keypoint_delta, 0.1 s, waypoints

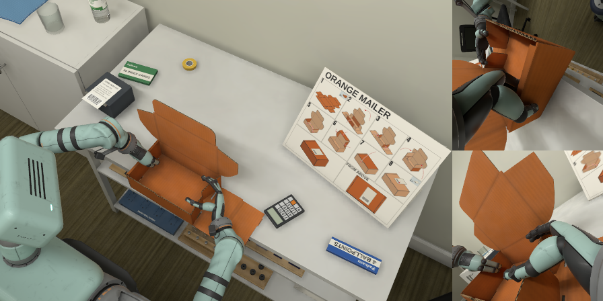R -83 1159 625, -84 0 54, 54 -8 84, 70, tips 17 -1 105, 18 81 106, 7 82 105. L -239 1193 755, 10 86 50, -81 -22 54, 4, tips 13 -29 102, 17 -46 102, 5 -46 102. Base. Camera 1989, 0 84 55, 100 0 0

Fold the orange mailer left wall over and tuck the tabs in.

R500505500503497504498500497t495500500i500499500m497498500 L498500503502501498494499503t503472486i499516493m500510496 B500500500
